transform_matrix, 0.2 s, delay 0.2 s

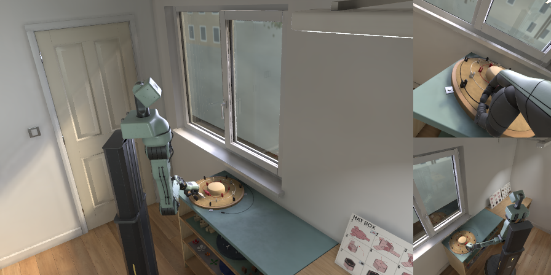R 150 539 29, -2 24 -97, 83 54 12, 0, tips 23 44 129, 25 65 131, 8 54 76, -13 52 67. Base. Camera 434 -1442 1381, -7 91 -41, 100 5 -6
matrix: -0.552 0.834 -0.016 0.150 0.807 0.539 0.240 0.539 0.209 0.119 -0.971 0.029; gripper: 0.000; thumb: 0.023 0.044 0.129; index: 0.025 0.065 0.131; middle: 0.008 0.054 0.076; ring: -0.013 0.052 0.067
base: 0.000 0.000 0.000

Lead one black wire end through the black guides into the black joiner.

matrix: -0.550 0.835 -0.021 0.155 0.803 0.537 0.258 0.534 0.227 0.125 -0.966 0.027; thumb: 0.026 0.058 0.123; index: 0.029 0.047 0.117; middle: 0.008 0.054 0.077
